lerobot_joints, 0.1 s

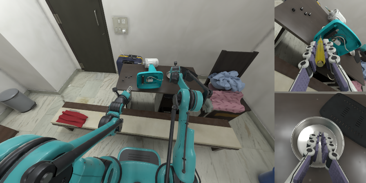R joints 6 60 113 -14 44 -161, 914 -309 86, 70 -24 -67, -32 -95 0, 6. L joints -6 1 146 3 24 57, 548 117 187, 91 -12 -41, 28 -55 79, 14. Torso joints 14. Camera 51 7 766, 64 6 -77, 9 -100 0
{"right_j1.pos": 5.7, "right_j2.pos": 59.8, "right_j3.pos": 113.1, "right_j4.pos": -14.0, "right_j5.pos": 43.5, "right_j6.pos": -160.7, "right_grip.pos": 5, "left_j1.pos": -6.2, "left_j2.pos": 0.6, "left_j3.pos": 146.0, "left_j4.pos": 2.7, "left_j5.pos": 24.0, "left_j6.pos": 56.7, "left_grip.pos": 12, "t1.pos": 13.5}

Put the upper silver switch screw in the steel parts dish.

{"right_j1.pos": 5.9, "right_j2.pos": 63.4, "right_j3.pos": 112.9, "right_j4.pos": -13.8, "right_j5.pos": 43.5, "right_j6.pos": -161.0, "right_grip.pos": 0, "left_j1.pos": -6.2, "left_j2.pos": 0.6, "left_j3.pos": 146.0, "left_j4.pos": 2.7, "left_j5.pos": 24.0, "left_j6.pos": 56.7, "left_grip.pos": 0, "t1.pos": 13.5}
